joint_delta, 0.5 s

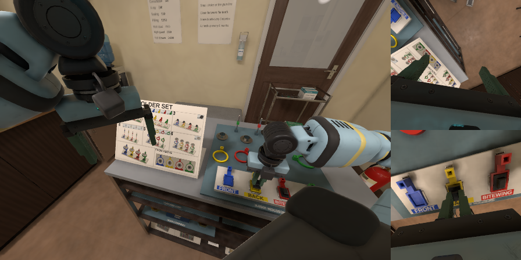R joints 74 87 -57 137 84 -87 -88, 319 -368 923, 0 0 -100, -67 -74 1, 13. L joints 123 9 -66 91 101 -115 86, 432 4 1161, 0 0 -100, 0 100 0, 110. Torso joints 433. Base. Camera 178 -40 1359, 72 -37 -59, -45 -89 0

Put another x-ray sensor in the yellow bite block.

R487496491497482512502495
